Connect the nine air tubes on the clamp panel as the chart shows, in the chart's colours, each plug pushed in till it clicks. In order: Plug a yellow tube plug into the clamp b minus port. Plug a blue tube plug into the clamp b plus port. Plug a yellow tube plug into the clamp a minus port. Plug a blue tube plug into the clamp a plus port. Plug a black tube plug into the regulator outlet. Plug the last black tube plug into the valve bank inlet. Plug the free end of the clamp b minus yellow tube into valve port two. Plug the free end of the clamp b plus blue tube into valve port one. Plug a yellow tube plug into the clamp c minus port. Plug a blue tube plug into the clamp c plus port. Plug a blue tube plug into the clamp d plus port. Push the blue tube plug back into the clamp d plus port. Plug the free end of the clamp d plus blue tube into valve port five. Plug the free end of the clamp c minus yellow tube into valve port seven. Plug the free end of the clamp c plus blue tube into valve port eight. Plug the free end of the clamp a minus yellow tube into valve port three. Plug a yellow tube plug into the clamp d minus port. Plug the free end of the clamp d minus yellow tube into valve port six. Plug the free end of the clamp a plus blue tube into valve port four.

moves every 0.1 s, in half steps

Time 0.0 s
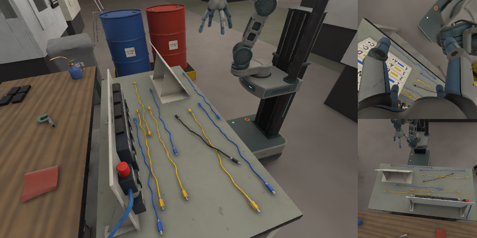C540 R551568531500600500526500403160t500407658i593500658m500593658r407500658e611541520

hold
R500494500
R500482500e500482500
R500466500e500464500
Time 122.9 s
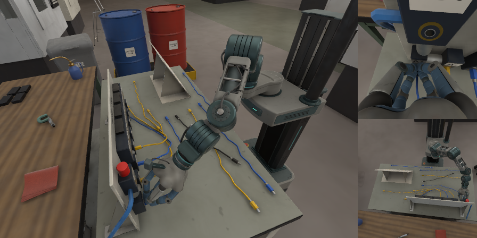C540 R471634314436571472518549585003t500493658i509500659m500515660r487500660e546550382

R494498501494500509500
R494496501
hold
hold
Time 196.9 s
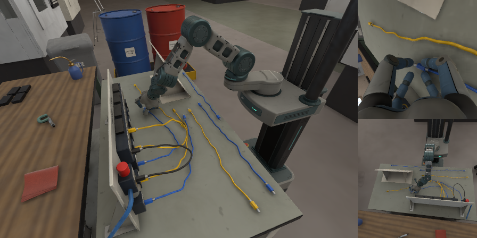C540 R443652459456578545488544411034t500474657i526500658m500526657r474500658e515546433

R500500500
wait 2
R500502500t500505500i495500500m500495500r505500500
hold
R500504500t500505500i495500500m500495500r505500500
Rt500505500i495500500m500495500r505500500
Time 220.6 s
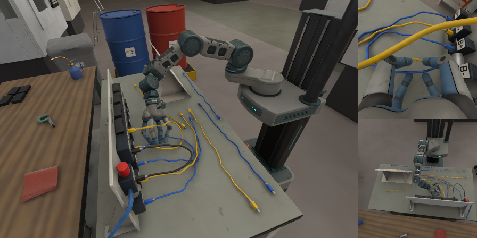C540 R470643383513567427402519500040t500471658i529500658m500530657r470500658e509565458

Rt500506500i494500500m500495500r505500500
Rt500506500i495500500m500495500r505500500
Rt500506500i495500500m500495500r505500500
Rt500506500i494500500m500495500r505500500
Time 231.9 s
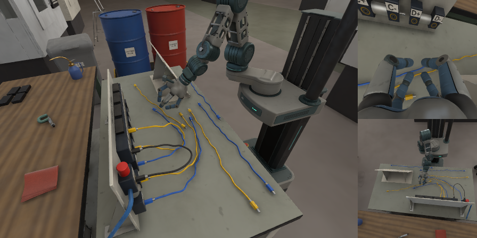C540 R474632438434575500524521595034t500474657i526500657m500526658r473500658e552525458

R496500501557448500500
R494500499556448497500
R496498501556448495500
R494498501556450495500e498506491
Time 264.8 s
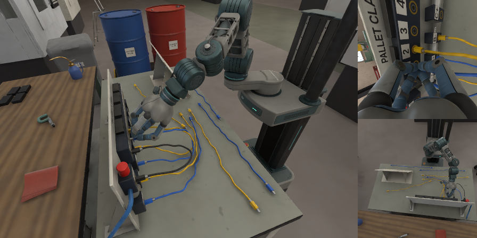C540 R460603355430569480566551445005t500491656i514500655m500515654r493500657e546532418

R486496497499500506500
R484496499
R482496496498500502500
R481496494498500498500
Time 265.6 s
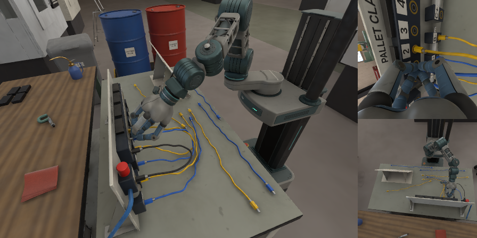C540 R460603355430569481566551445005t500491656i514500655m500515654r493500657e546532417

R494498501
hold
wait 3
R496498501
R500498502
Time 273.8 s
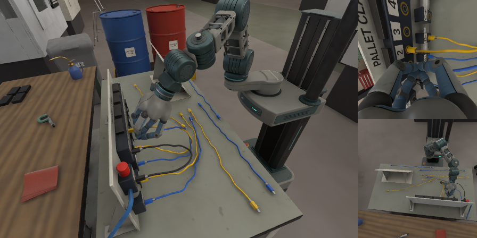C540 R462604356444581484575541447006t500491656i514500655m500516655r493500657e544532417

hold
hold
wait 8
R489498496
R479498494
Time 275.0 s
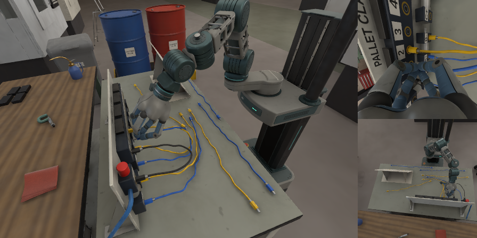C540 R461604355444581484574541447006t500491656i514500655m500516655r493500657e543532417

R475500493
R481500494
R489498496
hold
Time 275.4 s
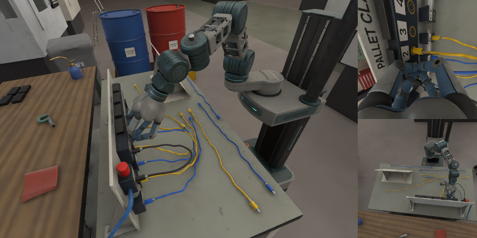C540 R458604355444582484575541447006t500491656i514500655m500516655r493500657e541534415

R496500497500500502500
hold
hold
hold
R495500497
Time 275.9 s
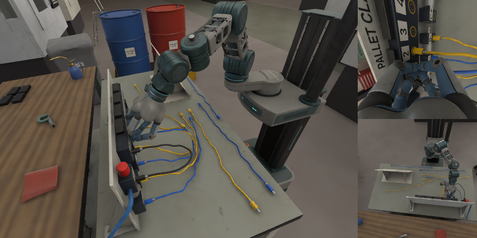C540 R457604355444581485574541447006t500491656i514500655m500516655r493500657e541534415

R491500496
R489500496
R487498495
hold
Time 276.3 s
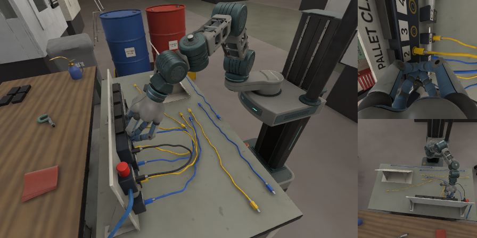C540 R457604354445582485575541448006t500491656i514500655m500516655r493500657e540534414

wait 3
R485498493
R483498492
hold
hold
R491498496
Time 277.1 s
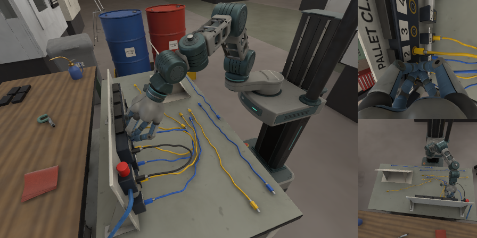C540 R457604354445582485575541448006t500491656i514500655m500516655r493500657e540535413

R500498500
R510498502
R517500506
R525500507
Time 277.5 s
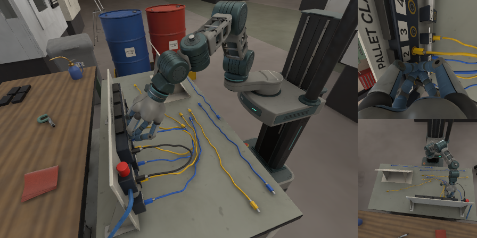C540 R458604355443581484574541447006t500491656i514500655m500516655r493500657e541533415

R527498508
R521498506
R519502506
R513500505
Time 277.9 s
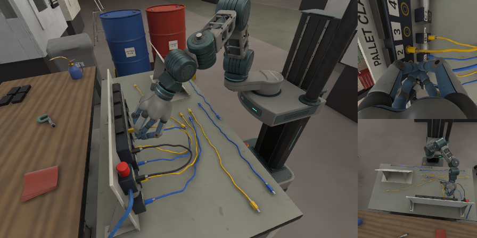C540 R463604356443581484574542447006t500491656i514500655m500516655r493500657e544531418

hold
hold
hold
R500500500
hold
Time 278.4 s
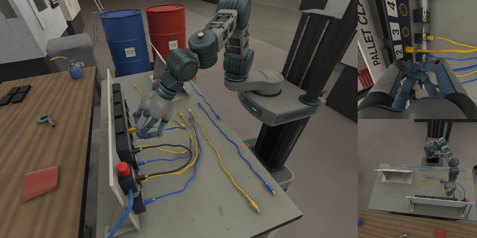C540 R464604356444581484574541447006t500491656i514500655m500516655r493500657e545531418

hold
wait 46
R504476509500504500500
R509454524500510500500
R521458556500520502500
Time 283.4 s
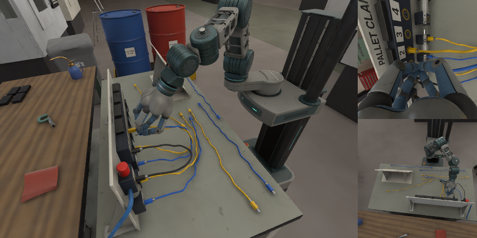C540 R464599359443581486572541445006t500491656i514500655m500516655r493500657e546529420

R531484584500530502500
R530506602500538502500
R525520605500538500500
R517532604502538500500e509496537
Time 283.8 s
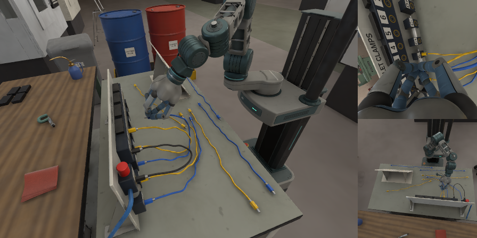C540 R470599378440580499557542429006t500491656i514500655m500516655r493500657e552525429

R511540604502538500500
R502542607502536500500
R497544604502534500500
R494552599502532500500
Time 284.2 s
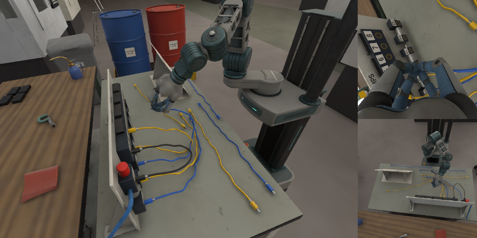C540 R471607401441580515537543417006t500491656i514500655m500516655r493500657e552525435

R490560594500532502500
R485564589500530502500
R481562590502528500500
R477562591502528500500
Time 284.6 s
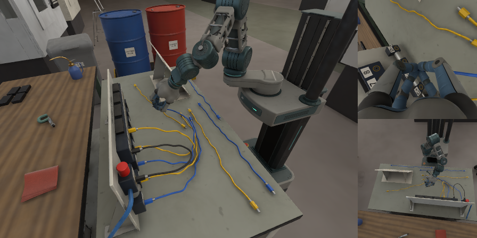C540 R468620421445579528517543412006t500491656i514500655m500516655r493500657e546527436

R475562589502528500500
R471560590500526500500
R467558589500526502500
R465558589502526502500
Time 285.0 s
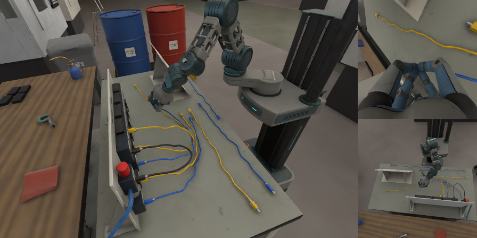C540 R462633440451578539499544410006t500491656i514500655m500516655r493500657e536533436

R464556582502524502500
R470554567500520500500
R480552549500514500500
R489548524
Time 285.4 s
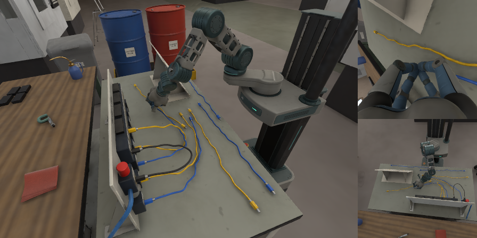C540 R456645455458578546485544412006t500491656i514500655m500516655r493500657e526541437

R496542507
R500526500
hold
hold
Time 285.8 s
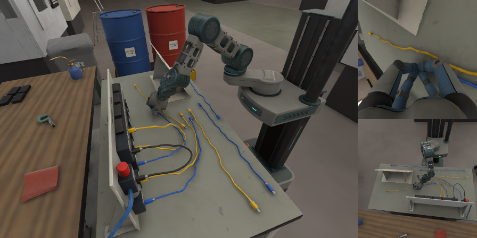C540 R456651456458578546485545412006t500491656i514500655m500516655r493500657e523545436

R500498500
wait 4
Rt500522485i470500479m500471480r534500472
Rt500510492i483500489m500483490r518500485
Rt500492499i502500499m500500499r494500497
Rt500484501i512500502m500510502r482500500
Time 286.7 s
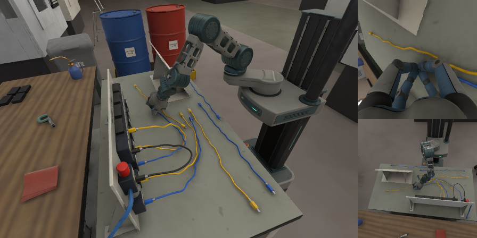C540 R456651456458578546485545412009t500489655i515500655m500517655r491500656e523545436

Rt500485502i513500503m500511503r483500502
Rm500510503
Ri504500501m500504501
hold
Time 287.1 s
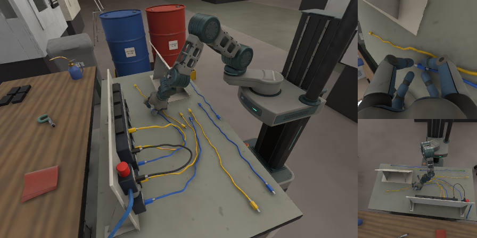C540 R456651456458578546485545412034t500474657i527500658m500527657r475500657e523545436

Rm500499500
Rr499500500
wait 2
R500494500
R500476500
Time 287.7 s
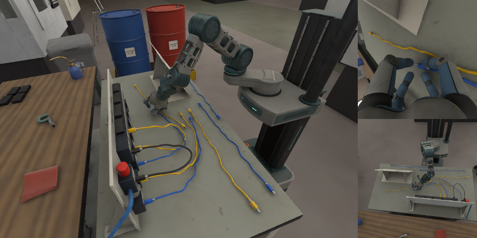C540 R455650456458578546485545412033t500474657i527500658m500526657r474500657e523545436

R503462495500498500500e522480513
R509456486502494500500
R516458475502488502500
R521462459502480502500
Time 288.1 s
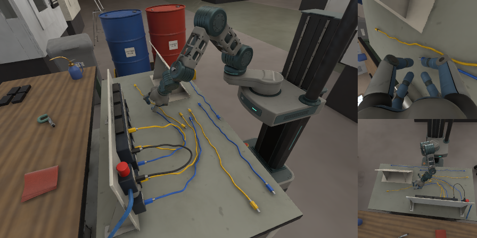C540 R458641451454577544490545411033t500474657i527500658m500526657r474500657e529539438

R527466450504476503500
R530468447504474503500
R527472450504476503500
R523476460502480502500
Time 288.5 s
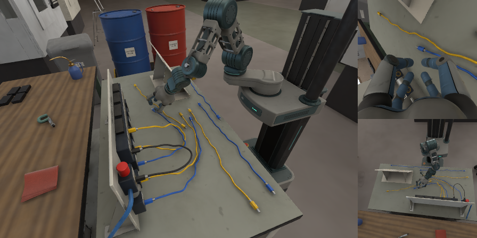C540 R463635442446575537504547412033t500474657i527500658m500526657r474500657e537533437

R516482471502486502500
R510492484
R503498495500498500500
hold
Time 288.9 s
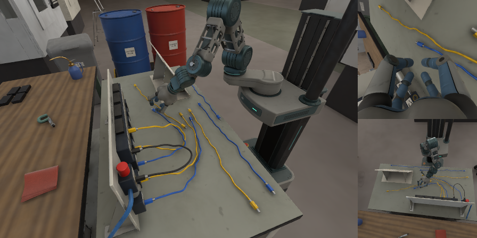C540 R465633438442574534509547412033t500474657i527500658m500526657r474500657e541531437

hold
R490514520498508498500
R479528541498516498500
R471538559497524495500
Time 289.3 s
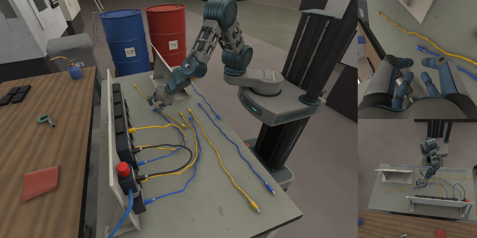C540 R462637443446575538503546412033t500474657i527500658m500526657r474500657e537533437

R469540561497526495500
R472540555496522497500
R477540542496516497500
R486540526
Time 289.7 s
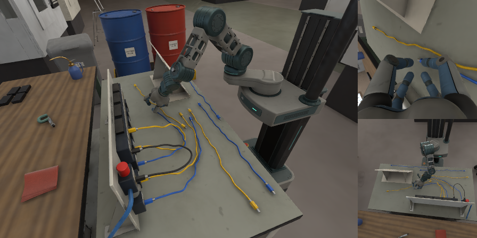C540 R457645454455578543491544411033t500474657i527500658m500526657r474500657e528540439

R491538512500502500500
R495530505
R498522502
R500512498
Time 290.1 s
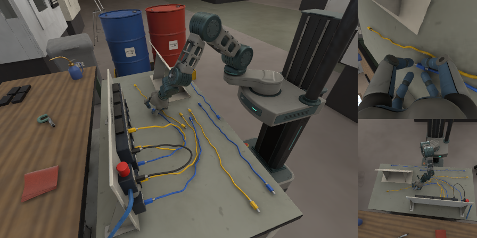C540 R456651455455578544491545411033t500474657i527500658m500526657r474500657e524544438

hold
hold
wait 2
R500502502t500505500i495500500m500495500r505500500
hold
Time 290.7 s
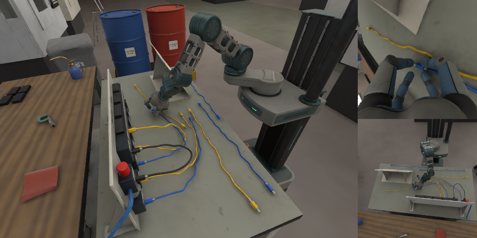C540 R456652455454578543491545411028t500477657i524500657m500524658r476500658e524544437

R500504500t500505500i495500500m500495500r505500500
Rt500505500i495500500m500495500r505500500
R500502500t500505500i501500500m500499500r505500500
R500504500t500505500i501500500m500501500r505500500
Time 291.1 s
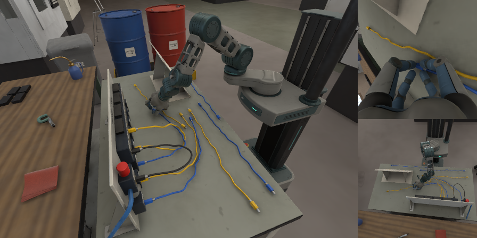C540 R456652455454578543491545411019t500483657i522500658m500521658r482500658e524545437

R500502500t500505500r505500500
Rt500505500r505500500
R500500500t500505500r505500500
Rt500505500r505500500
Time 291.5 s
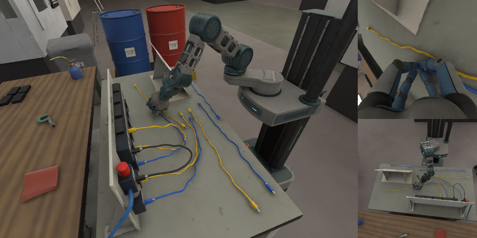C540 R456652455454578543491545411014t500489658i522500657m500522658r487500658e524545437

Rt500505500r506500500
R500500500t500505500r506500500
R500498500t500503498i498500499m500497499r504500498
Rt500506496i492500497m500492497r509500494
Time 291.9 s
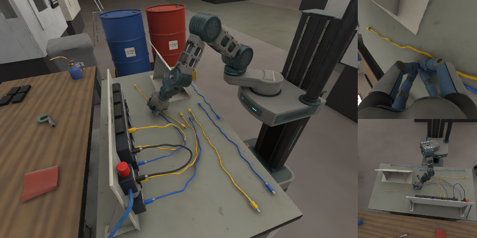C540 R456652455454578543491545411012t500490659i522500657m500522658r488500660e524544437

R500494500t500510493i486500493m500486493r515500490
R500488500t500512493i483500492m500483492r518500489
R500480500
R500474500t500510494
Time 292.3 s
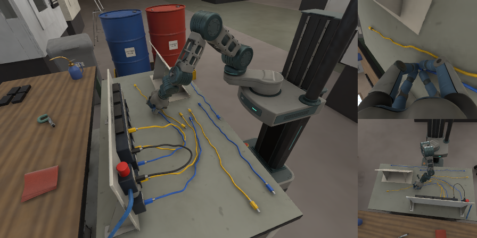C540 R456649455454578543491545411008t500492657i519500656m500519657r490500658e525543438

R500470500
R500470500
R500480500
hold
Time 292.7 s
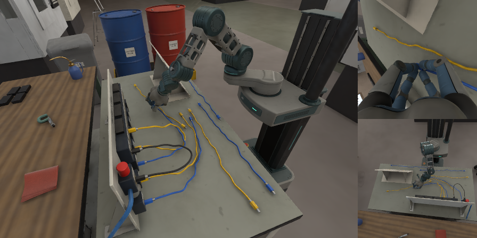C540 R456644455454578543491544411008t500492657i519500656m500519657r490500658e527540439

hold
hold
R500514500
R500528500
R498534500
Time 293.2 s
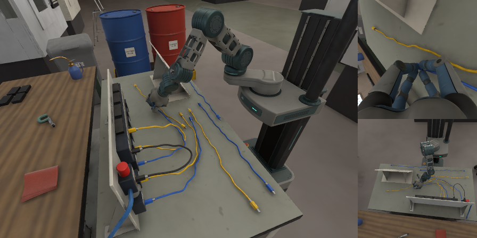C540 R456647455454578543491545411008t500492657i519500656m500519657r490500658e526541438

R500530500
R502518500
hold
hold
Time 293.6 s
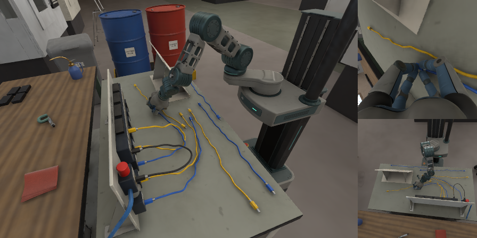C540 R456651455454578543491545411008t500492657i519500656m500519657r490500658e524544437

hold
Ri486500493m500486493
R500500502t500503497i490500495m500491495r509500493
Rt500491500i500500499m500500499r495500498
Rt500485500i506500501m500506501r485500500
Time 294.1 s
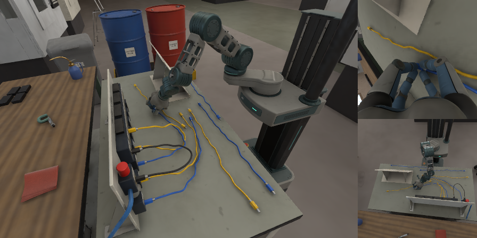C540 R456651455454578543491545411015t500487656i521500657m500521657r487500656e524544437

Rt500484501i506500501m500507501r485500501
Ri506500501m500506501
Ri503500500m500503500
Ri501500500
